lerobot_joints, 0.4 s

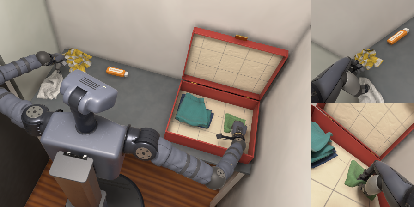R joints -20 67 4 68 140 -17 -73, 466 -664 37, 39 -4 -92, 92 -10 39, 4, tips 8 33 124, 21 49 125, 3 53 128, -13 48 122, -28 49 109. L joints 81 74 -93 108 59 -50 44, 545 367 162, 0 0 -100, -100 2 0, 42, tips 15 -19 124, 21 -75 125, 4 -76 125, -12 -76 122, -28 -78 109. Torso joints 733. Base. Camera -425 -290 1484, 55 6 -83, 20 -98 7
{"right_j1.pos": -20.2, "right_j2.pos": 66.9, "right_j3.pos": 3.7, "right_j4.pos": 67.9, "right_j5.pos": 139.9, "right_j6.pos": -16.8, "right_j7.pos": -72.7, "right_grip.pos": 4, "right_thumb_x.pos": 7.8, "right_thumb_y.pos": 32.6, "right_thumb_z.pos": 124.4, "right_index_x.pos": 21.5, "right_index_y.pos": 49.4, "right_index_z.pos": 125.4, "right_middle_x.pos": 2.9, "right_middle_y.pos": 53.1, "right_middle_z.pos": 127.9, "right_ring_x.pos": -13.3, "right_ring_y.pos": 47.7, "right_ring_z.pos": 121.6, "right_little_x.pos": -27.5, "right_little_y.pos": 48.7, "right_little_z.pos": 109.3, "left_j1.pos": 81.3, "left_j2.pos": 74.2, "left_j3.pos": -93.4, "left_j4.pos": 107.6, "left_j5.pos": 58.9, "left_j6.pos": -49.9, "left_j7.pos": 44.2, "left_grip.pos": 43, "left_thumb_x.pos": 14.8, "left_thumb_y.pos": -18.7, "left_thumb_z.pos": 124.4, "left_index_x.pos": 20.7, "left_index_y.pos": -75.0, "left_index_z.pos": 124.9, "left_middle_x.pos": 3.9, "left_middle_y.pos": -75.6, "left_middle_z.pos": 124.9, "left_ring_x.pos": -12.5, "left_ring_y.pos": -76.0, "left_ring_z.pos": 121.6, "left_little_x.pos": -27.9, "left_little_y.pos": -78.0, "left_little_z.pos": 109.3, "t1.pos": 732.5, "forward.pos": 0.0, "left.pos": 0.0, "turn_left.pos": 0.0}

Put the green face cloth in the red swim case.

{"right_j1.pos": -20.8, "right_j2.pos": 66.0, "right_j3.pos": 4.4, "right_j4.pos": 68.0, "right_j5.pos": 139.8, "right_j6.pos": -16.8, "right_j7.pos": -73.3, "right_grip.pos": 0, "right_thumb_x.pos": 18.3, "right_thumb_y.pos": 68.9, "right_thumb_z.pos": 109.0, "right_index_x.pos": 18.7, "right_index_y.pos": 29.7, "right_index_z.pos": 115.7, "right_middle_x.pos": 5.1, "right_middle_y.pos": 38.2, "right_middle_z.pos": 120.1, "right_ring_x.pos": -12.1, "right_ring_y.pos": 42.8, "right_ring_z.pos": 119.3, "right_little_x.pos": -27.4, "right_little_y.pos": 48.6, "right_little_z.pos": 109.3, "left_j1.pos": 81.3, "left_j2.pos": 74.1, "left_j3.pos": -93.3, "left_j4.pos": 107.7, "left_j5.pos": 58.8, "left_j6.pos": -50.1, "left_j7.pos": 44.3, "left_grip.pos": 43, "left_thumb_x.pos": 14.9, "left_thumb_y.pos": -18.1, "left_thumb_z.pos": 124.4, "left_index_x.pos": 20.7, "left_index_y.pos": -75.0, "left_index_z.pos": 124.8, "left_middle_x.pos": 3.9, "left_middle_y.pos": -75.6, "left_middle_z.pos": 124.9, "left_ring_x.pos": -12.4, "left_ring_y.pos": -76.1, "left_ring_z.pos": 121.6, "left_little_x.pos": -27.9, "left_little_y.pos": -78.2, "left_little_z.pos": 109.3, "t1.pos": 732.2, "forward.pos": 0.0, "left.pos": 0.0, "turn_left.pos": 0.0}
